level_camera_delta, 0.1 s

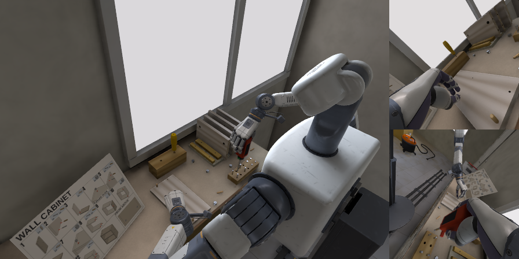R 242 799 844, -5 100 -4, -73 -6 -68, 36, tips 15 23 124, 21 73 125, 4 74 125, -12 69 121, -28 71 109. L -40 969 671, -10 91 41, 20 42 -88, 3, tips 15 -38 124, 24 -56 125, 6 -55 125, -10 -41 66, -21 -39 59. Base. Camera 1031, 2 64 77, 100 -4 0

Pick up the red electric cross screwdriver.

R500499499500500499485t502534488i499483496m500489497r500500500l500500500 L500500500500500500499t500500500m500500500r500500499l500500500 B500500500
